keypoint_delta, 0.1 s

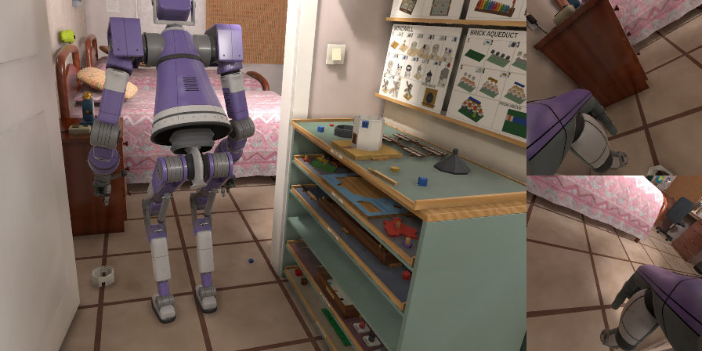R -146 843 2011, 0 100 0, 36 0 93, 20, tips 15 23 124, 15 72 126, 6 43 74, -10 40 66. L -671 817 1769, 0 100 0, 53 0 -85, 16, tips 15 -25 125, 15 -69 125, 7 -43 74, -10 -41 66. Base. Camera 1235, 2 35 94, 100 -5 0

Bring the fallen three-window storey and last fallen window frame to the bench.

R500521500502500504498500496t500500500i500500500m500500500r500500500 L500521500498500504503500496t500500500i500500500m500500500r500500500
